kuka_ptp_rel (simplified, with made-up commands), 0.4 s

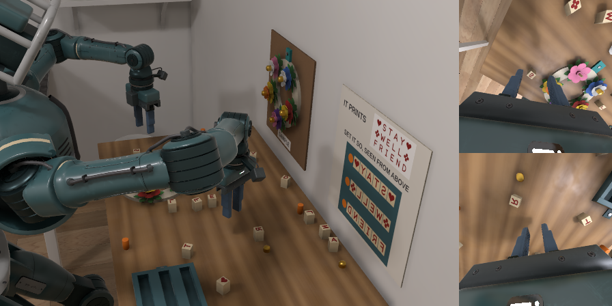R joints 115 40 -119 102 -73 75 -60, 462 -188 77, -1 0 -100, -91 -41 1, 25. L joints 104 63 -98 117 98 -92 68, 399 268 102, 0 0 -100, 26 -97 0, 50. Torso joints 267. Base. Camera 28 -1060 753, 39 79 -48, 90 -43 1

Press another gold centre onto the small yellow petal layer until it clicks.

R: PTP_REL {A1 -0.65, A2 3.79, A3 -3.13, A4 -9.45, A5 0.62, A6 0.30, A7 0.76}
